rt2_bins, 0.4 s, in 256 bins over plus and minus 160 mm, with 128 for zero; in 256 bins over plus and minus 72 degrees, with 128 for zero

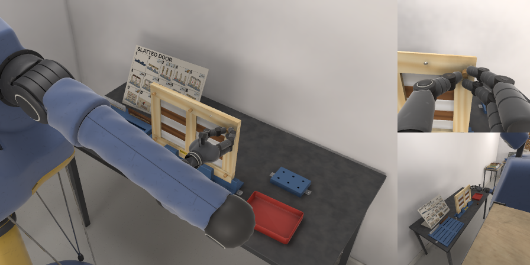R 612 -445 284, 100 0 -5, 0 -100 0, 3, tips 0 -14 176, 15 15 178, -15 7 176. Base. Camera -453 -1115 1331, 62 46 -64, 60 -80 0

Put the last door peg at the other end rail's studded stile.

0 128 128 128 128 128 128 236 128 124 128 128 131 128 128 130 128 128 128 128
